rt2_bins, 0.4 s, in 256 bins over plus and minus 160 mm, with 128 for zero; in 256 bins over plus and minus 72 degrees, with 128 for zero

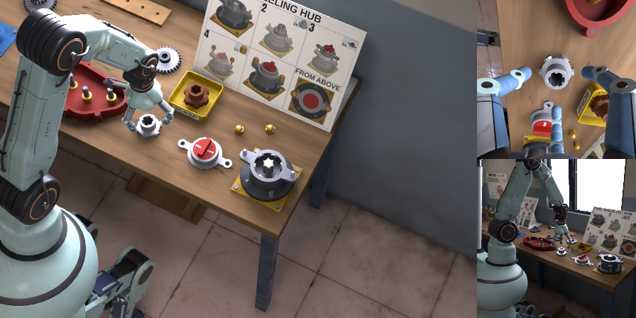R 351 -25 69, -1 0 -100, 98 -21 -1, 83, tips 0 -49 146, 43 24 147, -43 25 147. Base. Camera -426 -791 1834, 40 25 -88, 54 -84 1

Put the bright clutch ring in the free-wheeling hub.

0 127 129 111 128 128 128 161 128 142 128 117 121 127 139 121 128 128 128 128
